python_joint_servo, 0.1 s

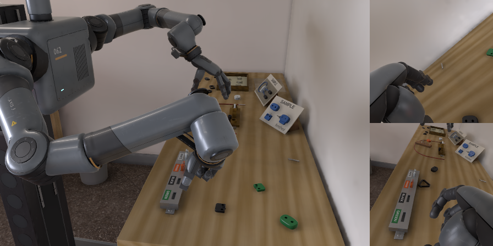R joints 39 45 -17 83 95 -103 -36, 542 -237 149, -42 5 -91, 24 97 -6, 25, tips 17 18 108, 27 75 109, 6 44 75, -13 40 67. L joints 60 86 -54 120 -113 65 -125, 520 198 219, 0 0 -100, -100 0 0, 96, tips 17 13 122, 29 -106 123, 6 -107 125, -18 -107 121. Torso joints 663. Base. Camera 682 -889 592, -21 89 -40, 98 22 -2
right.servo_j([0.673, 0.784, -0.299, 1.446, 1.658, -1.795, -0.631])
right.gripper.move(0.025)
right.move_thumb(0.017, 0.018, 0.108)
right.move_index(0.027, 0.075, 0.109)
right.move_middle(0.006, 0.044, 0.075)
right.move_ring(-0.013, 0.040, 0.067)
left.servo_j([1.046, 1.504, -0.944, 2.091, -1.977, 1.140, -2.182])
left.gripper.move(0.096)
left.move_thumb(0.017, 0.013, 0.122)
left.move_index(0.029, -0.106, 0.123)
left.move_middle(0.006, -0.107, 0.125)
left.move_ring(-0.018, -0.107, 0.121)
torso.move(0.663)
base.move(0.000, 0.000, 0.000)

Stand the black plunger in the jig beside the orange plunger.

right.servo_j([0.679, 0.786, -0.299, 1.446, 1.662, -1.799, -0.627])
right.gripper.move(0.026)
right.move_thumb(0.017, 0.017, 0.107)
right.move_index(0.026, 0.076, 0.109)
right.move_ring(-0.013, 0.040, 0.066)
left.servo_j([1.051, 1.506, -0.941, 2.089, -1.968, 1.144, -2.188])
torso.move(0.652)
